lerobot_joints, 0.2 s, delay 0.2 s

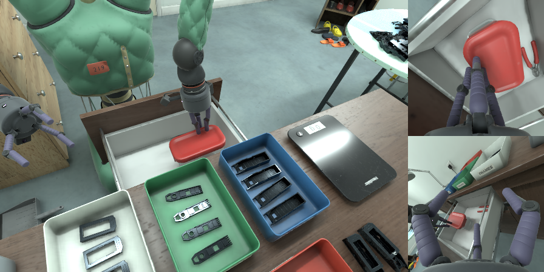R joints 34 29 41 106 118 75 -7, 528 -195 263, 87 48 -7, 47 -87 -12, 102. L joints 2 36 28 98 99 -27 -22, 518 183 133, 19 12 -97, 98 -11 18, 19. Torso joints 154. Camera 923 -67 672, -53 34 -77, 46 88 7
{"right_j1.pos": 34.5, "right_j2.pos": 29.0, "right_j3.pos": 40.6, "right_j4.pos": 106.1, "right_j5.pos": 118.3, "right_j6.pos": 74.6, "right_j7.pos": -7.1, "right_grip.pos": 100, "left_j1.pos": 1.8, "left_j2.pos": 36.3, "left_j3.pos": 27.9, "left_j4.pos": 97.9, "left_j5.pos": 98.9, "left_j6.pos": -26.7, "left_j7.pos": -22.5, "left_grip.pos": 19, "t1.pos": 153.9}

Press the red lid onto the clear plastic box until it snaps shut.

{"right_j1.pos": 34.5, "right_j2.pos": 29.0, "right_j3.pos": 40.6, "right_j4.pos": 106.1, "right_j5.pos": 118.3, "right_j6.pos": 74.6, "right_j7.pos": -7.1, "right_grip.pos": 100, "left_j1.pos": 4.7, "left_j2.pos": 40.1, "left_j3.pos": 28.5, "left_j4.pos": 94.7, "left_j5.pos": 96.2, "left_j6.pos": -25.0, "left_j7.pos": -22.8, "left_grip.pos": 14, "t1.pos": 153.9}
